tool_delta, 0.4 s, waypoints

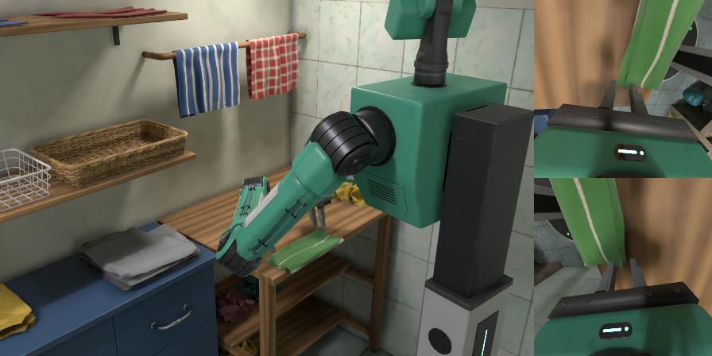R 181 854 1647, 17 97 -17, -71 24 67, 27. L 1 854 1470, 19 97 -16, 71 -25 -66, 25. Base. Camera 894, 0 38 92, 100 0 0

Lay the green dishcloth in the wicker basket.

R500503473482500500503 L500499474518500500503 B500500500
